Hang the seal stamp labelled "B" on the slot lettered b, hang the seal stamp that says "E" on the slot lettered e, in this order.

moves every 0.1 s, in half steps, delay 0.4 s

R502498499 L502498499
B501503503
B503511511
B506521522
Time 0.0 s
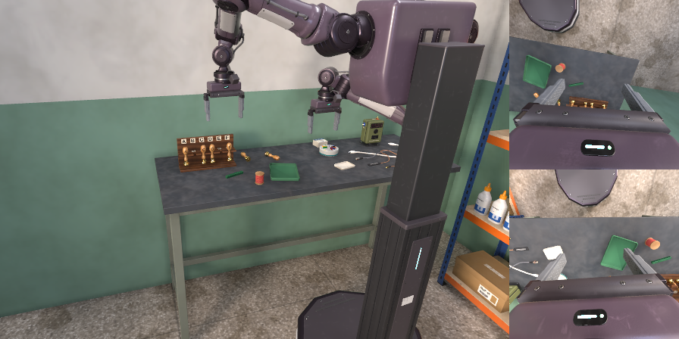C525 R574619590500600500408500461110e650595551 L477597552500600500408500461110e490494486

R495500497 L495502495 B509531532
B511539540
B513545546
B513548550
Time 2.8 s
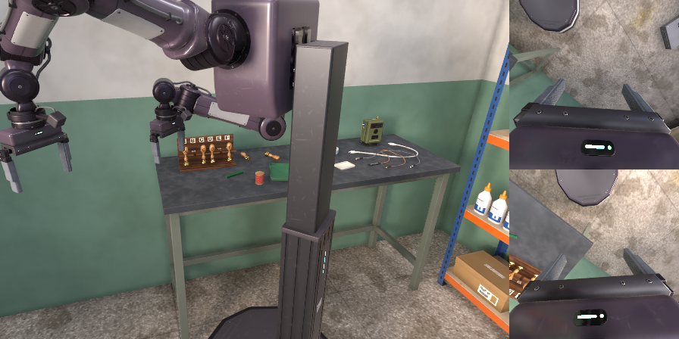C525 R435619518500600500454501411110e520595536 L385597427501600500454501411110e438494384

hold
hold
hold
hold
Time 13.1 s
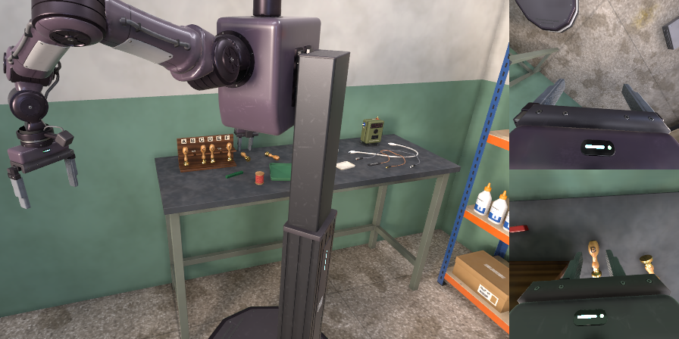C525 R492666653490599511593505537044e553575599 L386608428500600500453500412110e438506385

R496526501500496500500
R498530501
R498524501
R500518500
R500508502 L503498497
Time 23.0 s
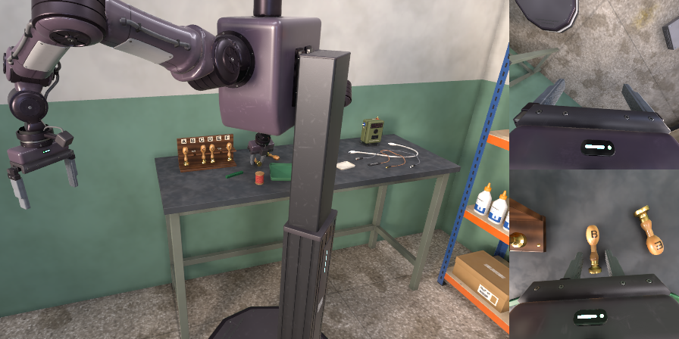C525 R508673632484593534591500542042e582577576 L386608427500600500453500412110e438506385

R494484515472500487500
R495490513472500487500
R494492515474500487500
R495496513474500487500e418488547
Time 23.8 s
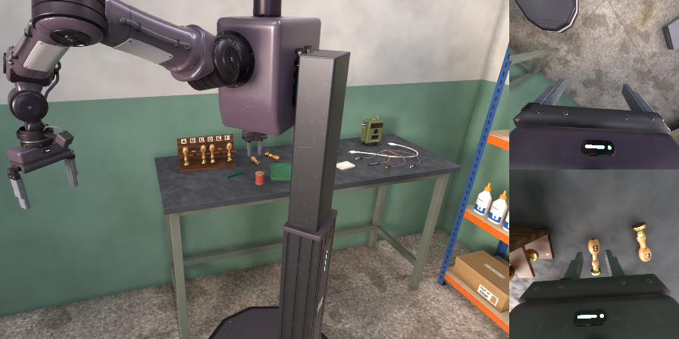C525 R505666639501600499591500542042e558580592 L386608428500600500453500412110e438506385

hold
hold
hold
hold
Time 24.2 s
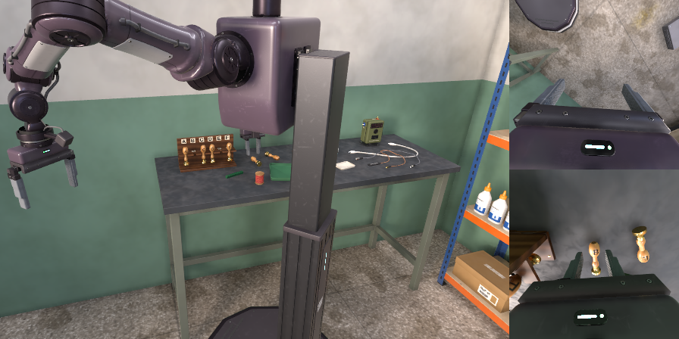C525 R504666641506599488591499542042e548577598 L386608428500600500453500412110e438506385

R501510496
R503522495500502500500
R503530495
R503528497500502502500
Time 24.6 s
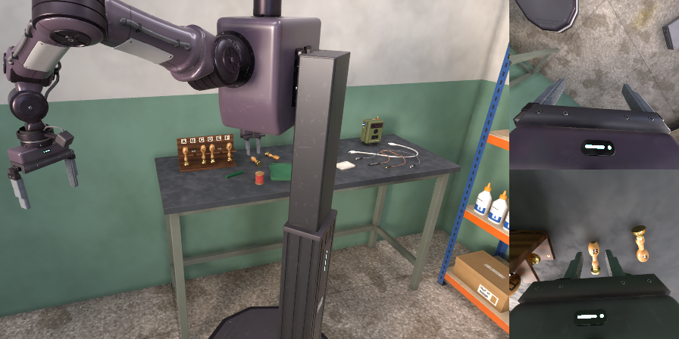C525 R504666641506599488591499542042e548577598 L386608428500600500453500412110e438506385

R503522497
R501514496
R503508497
hold
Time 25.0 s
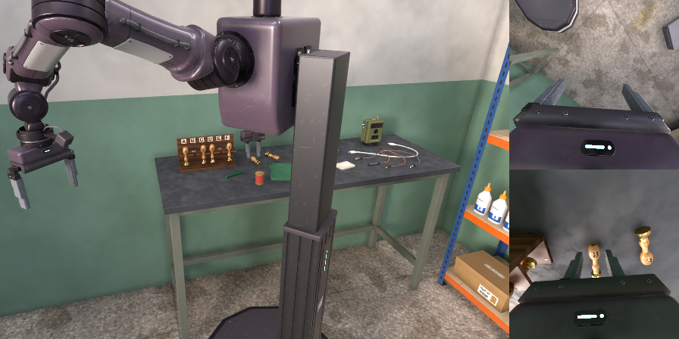C525 R504672640506599487591500541042e546579598 L386608428500600500453500412110e438506385

R502498499
R500498500500500500460
R500498500500500500460
R502498499500500500460
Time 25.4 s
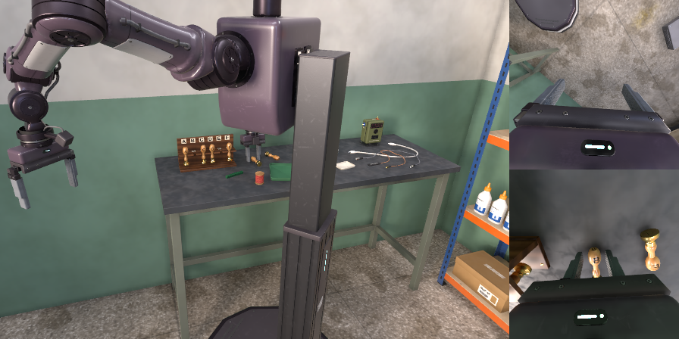C525 R504674640505599487591500541042e546580597 L386608428500600500453500412110e438506385

hold
R502498499500500500462
hold
hold
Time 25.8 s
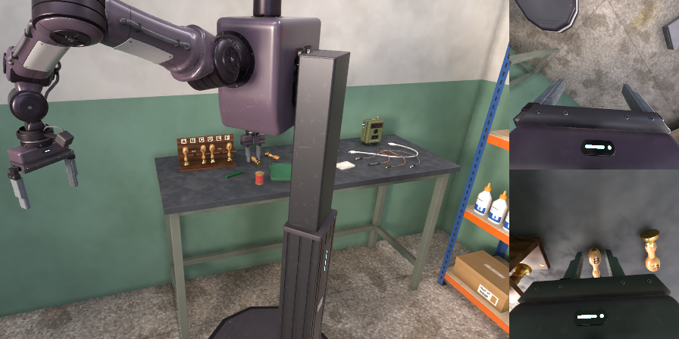C525 R504674640505599487591500541042e546579597 L386608428500600500453500412110e438506385

hold
hold
hold
R500496498
R500490498
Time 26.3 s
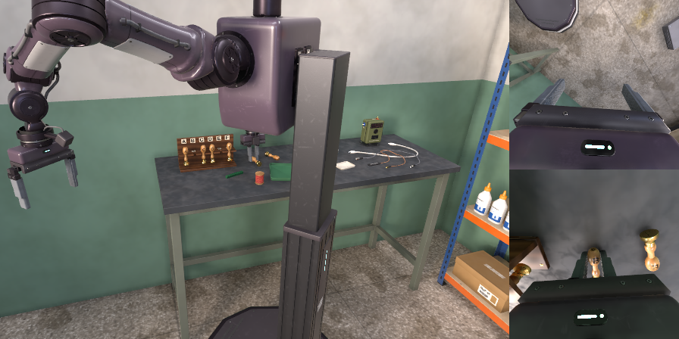C525 R504674640506599487591500541023e546579597 L386608428500600500453500412110e438506385

R502478499502498500500
R502466499504496501500
R502458500507488504500
R502454500513480505500
R502454499520470511500
R499454496527460517500
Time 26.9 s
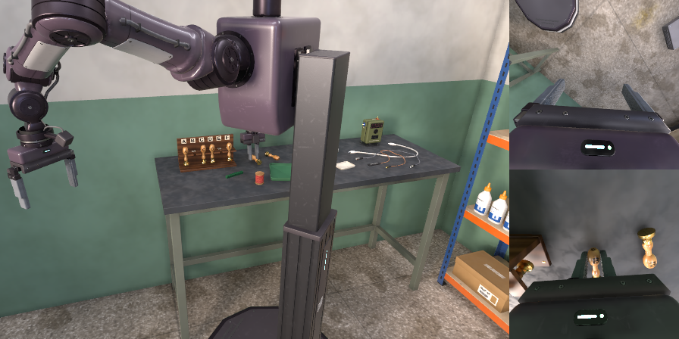C525 R504670640505599489591500542023e549578597 L386608428500600500453500412110e438506385

R489456487528456521500e586464479
R479458478527458523500e578484460
R469458461528462528500e576494445
R460458440527466532500e575496434
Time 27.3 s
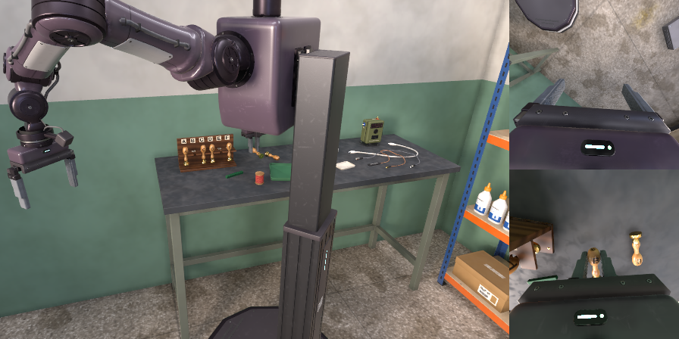C525 R504660640498600505579498562023e564571596 L386608428500600500453500412110e438506385

R452466422527472534500
R445478408524480535500
R440488404522488536500
R439494408521496538500e528528414
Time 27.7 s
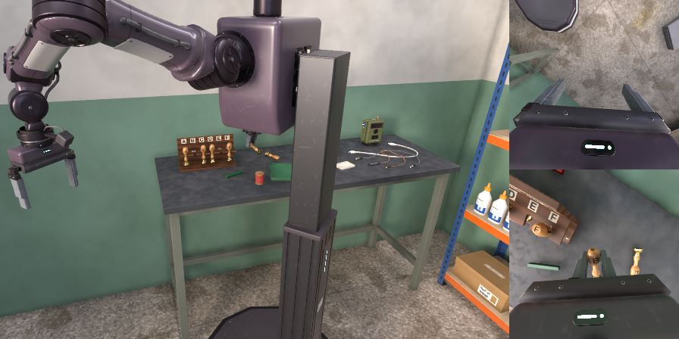C525 R497651632474594522557497582023e581569585 L386608428500600500453500412110e438506385

R436498418521506538500e511544410
R434498427521516538500e488560410
R429498440523526539500e460580407
R425500456524534537500e430596402
